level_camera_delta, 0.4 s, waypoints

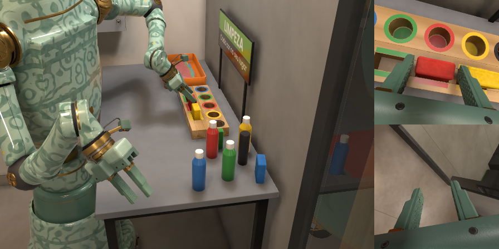R -105 549 608, 60 77 -23, 71 -64 -28, 41. L 15 672 1318, 64 76 10, 17 -1 -99, 65. Base. Camera 763, 0 52 85, 100 0 0

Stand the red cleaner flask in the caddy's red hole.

R500500500 L492457479501505501497 B500500500
